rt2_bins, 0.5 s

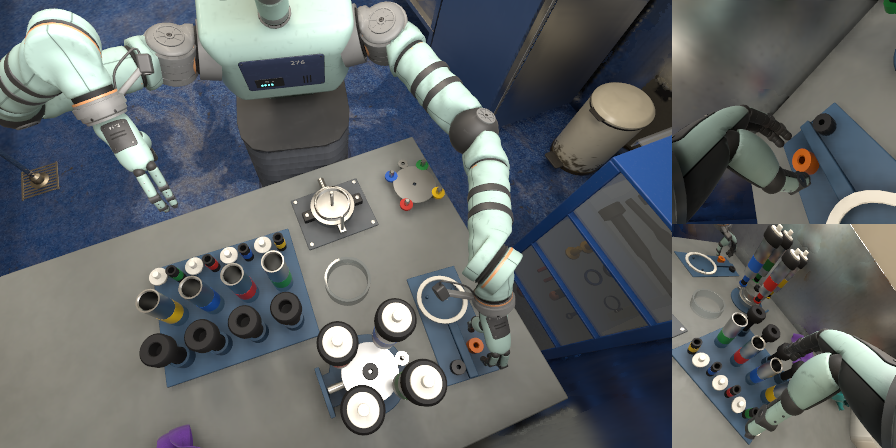R 500 -199 1081, -1 1 -100, 94 34 0, 81, tips 13 -10 103, 18 89 104, 3 90 105. L 786 313 850, 0 0 -100, -97 -26 0, 43, tips 13 -11 104, 20 -67 105, 5 -67 105. Base. Camera 845 50 1578, -42 3 -91, 12 99 -2

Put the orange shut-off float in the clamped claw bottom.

0 128 128 128 128 128 128 0 128 128 128 128 128 128 128 128 128 129 129 110 128 128 130 158 128 123 128 128 134 128 128 133 128 128 128 128
